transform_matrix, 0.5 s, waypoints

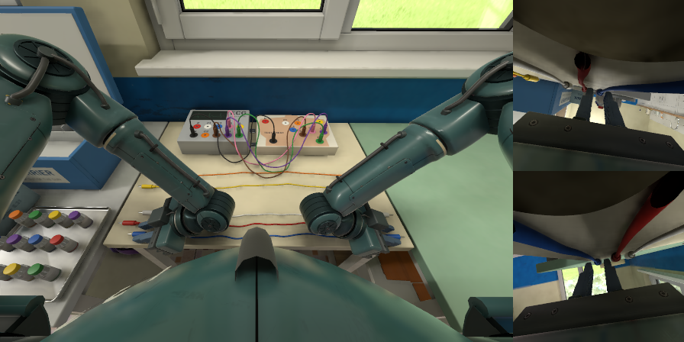R 278 -301 18, 0 -88 -47, 100 -1 1, 21. L 285 261 16, 0 89 -46, -100 0 0, 21. Base. Head 0 49. Camera 108 0 431, 66 0 -75, 0 -100 0
right matrix: 0.009 1.000 -0.004 0.278 0.470 -0.008 -0.882 -0.301 -0.882 0.006 -0.471 0.018; gripper: 0.021
left matrix: 0.003 -1.000 0.001 0.285 -0.464 -0.001 0.886 0.261 -0.886 -0.003 -0.464 0.016; gripper: 0.021
base: 0.000 0.000 0.000
head: 0.001 0.850

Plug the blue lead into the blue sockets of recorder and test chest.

right matrix: 0.009 1.000 -0.003 0.278 0.472 -0.007 -0.882 -0.301 -0.882 0.007 -0.472 0.015; gripper: 0.000
left matrix: 0.002 -1.000 0.001 0.285 -0.468 -0.001 0.884 0.261 -0.884 -0.002 -0.468 0.012; gripper: 0.000
head: -0.001 0.848
